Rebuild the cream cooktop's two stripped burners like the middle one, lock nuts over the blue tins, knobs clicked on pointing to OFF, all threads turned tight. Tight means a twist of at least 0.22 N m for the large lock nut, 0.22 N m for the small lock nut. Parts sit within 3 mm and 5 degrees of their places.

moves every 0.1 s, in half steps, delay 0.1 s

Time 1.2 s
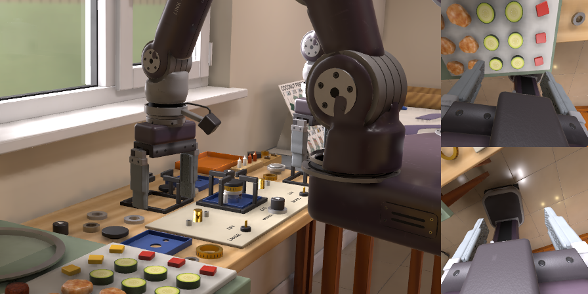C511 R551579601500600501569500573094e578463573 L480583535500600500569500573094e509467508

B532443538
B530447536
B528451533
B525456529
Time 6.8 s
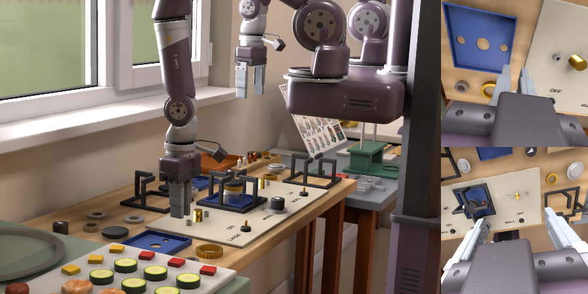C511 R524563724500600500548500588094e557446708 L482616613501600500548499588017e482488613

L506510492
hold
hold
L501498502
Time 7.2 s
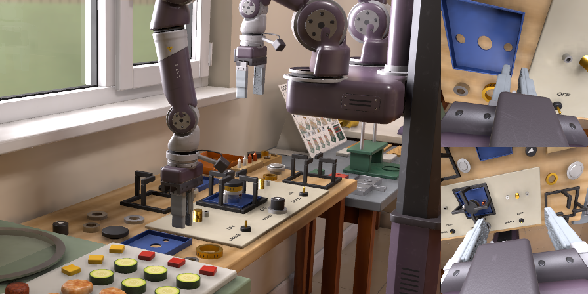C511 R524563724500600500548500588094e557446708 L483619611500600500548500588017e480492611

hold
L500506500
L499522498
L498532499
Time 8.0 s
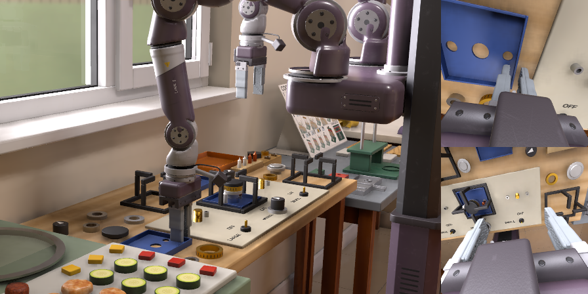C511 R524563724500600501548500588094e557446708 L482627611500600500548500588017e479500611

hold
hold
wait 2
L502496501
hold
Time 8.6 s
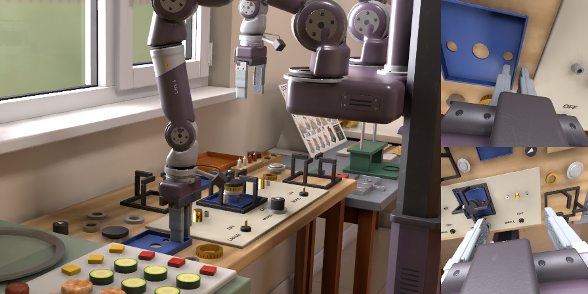C511 R524563724500600500548500588094e557446708 L482627611500600500548500588017e479500611

hold
hold
L502498499500498500483
hold
hold
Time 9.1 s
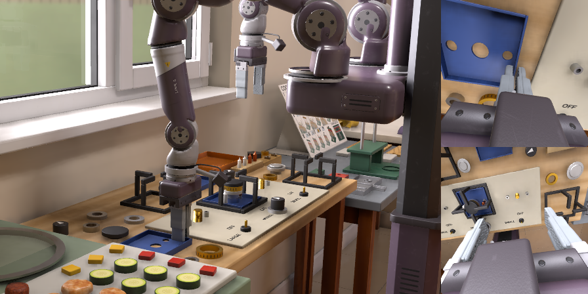C511 R524563724500600500548500588094e557446708 L482627611500600500547500588002e479500611

hold
L507488509
L515470525
L525460547
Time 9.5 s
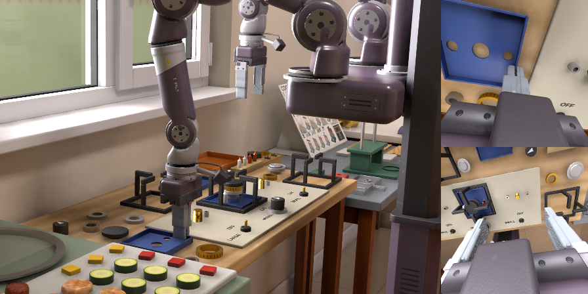C511 R524563724500600501548500588094e557446708 L483625612500600500547500588002e479499611

L538460570500502500500
L545466587
L549470592
L549476592
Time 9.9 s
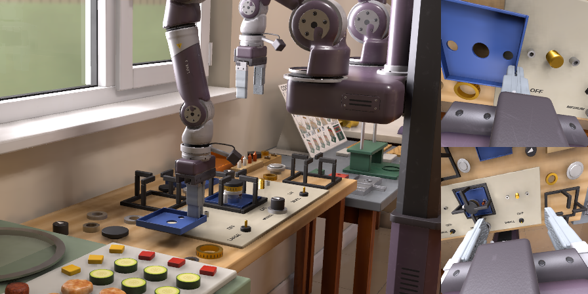C511 R524563724500600501548500588094e557446708 L491618628500600499548501588002e484492627

L548484590500502500500
L546494583
L541504572
L527508551
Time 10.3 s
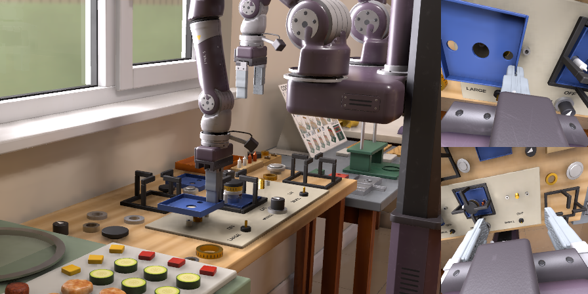C511 R524563724500600501548500588094e557446708 L501615647500600499548501588002e496488648

L513506523
hold
L499498498
hold
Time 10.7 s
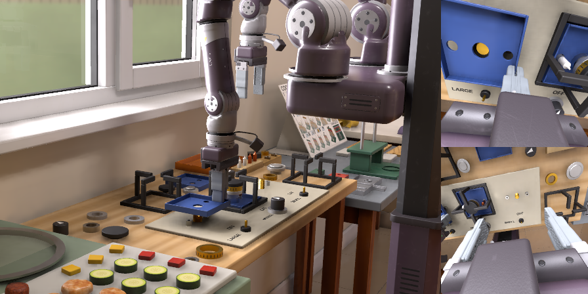C511 R524563724500600500548500588094e557446708 L503617652500600500548500588002e501490654

L502498499501500502500
hold
L502500499
L502506501
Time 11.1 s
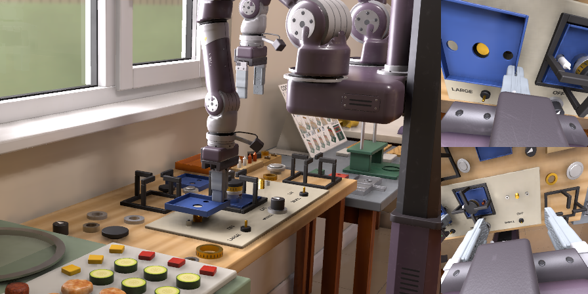C511 R524563724500600500548500588094e557446708 L503617652500600500548500588002e501490654

L502514501
L502522499
L501524498
L501522498
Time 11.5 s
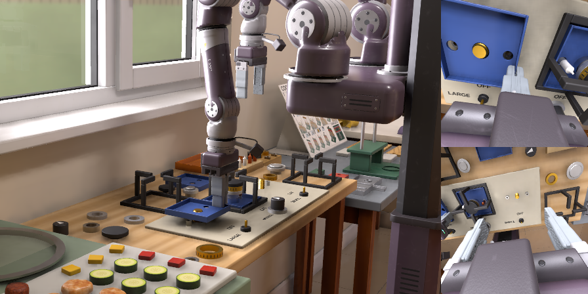C511 R524563724500600500548500588094e557446708 L504620652500600500548500588002e501493655

L502518499
L502514499
L501506498
L501500498
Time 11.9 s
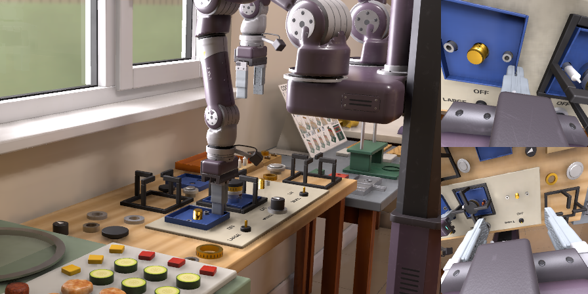C511 R524563724500600500548500588094e557446708 L503625652500600500548500588002e500498656

hold
hold
L502500499500500500510
hold
hold
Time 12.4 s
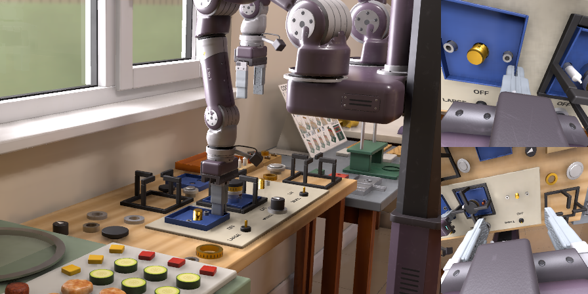C511 R524563724500600500548500588094e557446708 L503625652500600500548500588012e500498656

hold
L495486495
L483466492500498500500
L463456485500494500500
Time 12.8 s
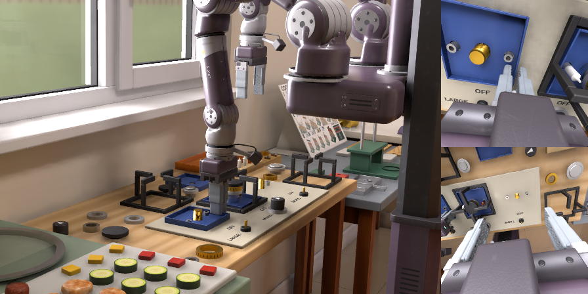C511 R524563724500600500548500588094e557446708 L503623652500600500548500588012e500497655

L435462475500490500500
L416474467500488500500
L405488466500488500500
Re502500499 L417496469498490501500e451500458
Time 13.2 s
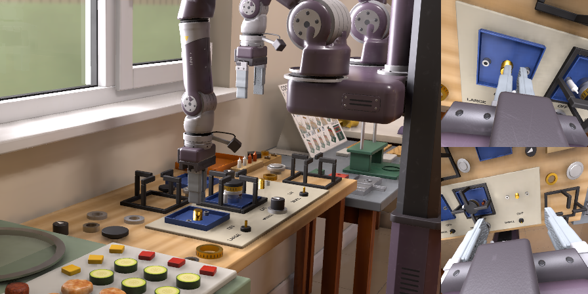C511 R524563724500600500548500588094e557446708 L487616646500600500542500591012e493489645

Re502502499 L440498477498492501500e454500477
Re502502499 L456498485501494502500e459500488
L461498488501494502500
L461498486501494502500
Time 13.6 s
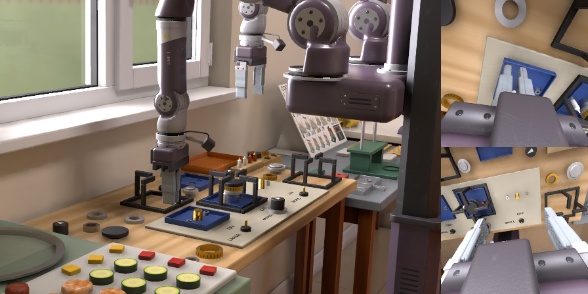C511 R524563724500600500548500588094e557447708 L474616642500600500536500593012e483489638

L444500478500492500500
L421500468500488500500
L407502464498486501500
L405504464499488502500
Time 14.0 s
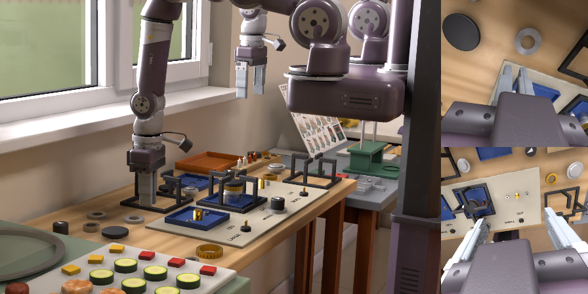C511 R524563724500600500548500588094e557447708 L460616636500600500529500596012e479491631

L405506466501488502500
L408508467501488502500
L419510469499488502500
L430512474499490502500
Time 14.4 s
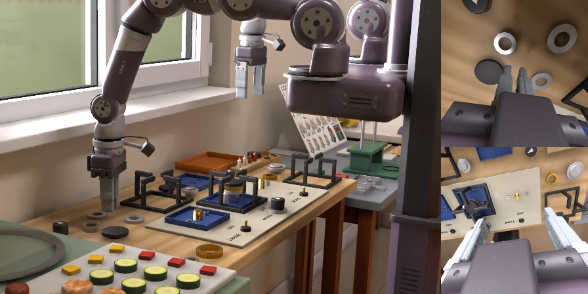C511 R524563724500600500548500588094e557447708 L439618629500600500521500598012e474498623

L458506485
L486500496
hold
hold
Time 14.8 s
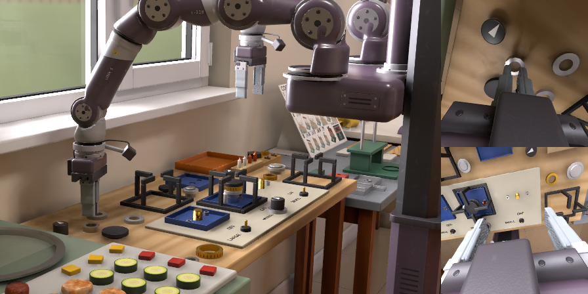C511 R523563724500600501548500588094e557447707 L431619626500600500517500598012e472505619

hold
L502500501500500500539
hold
L502498499
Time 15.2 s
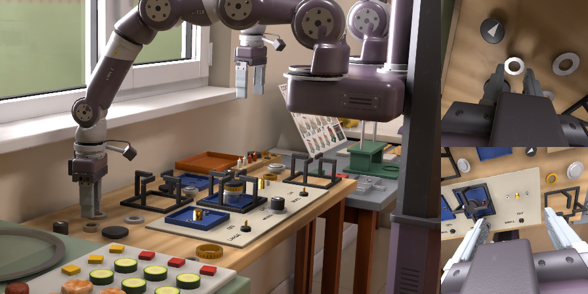C511 R524563724500600500548500588094e557447708 L432619626500600500517500598048e472505620

hold
hold
L502510501
L502528501
L502534501
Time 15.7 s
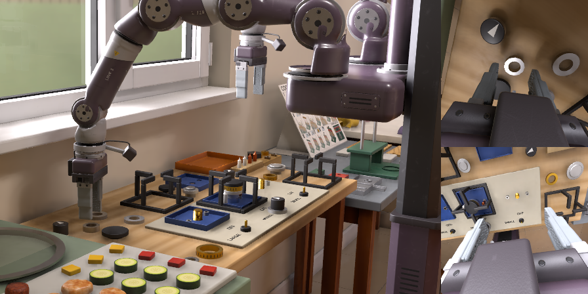C511 R524563724500600501548500588094e557447708 L432620626500600500517500598051e472506620

L502532499500500500500
L502520499
hold
hold
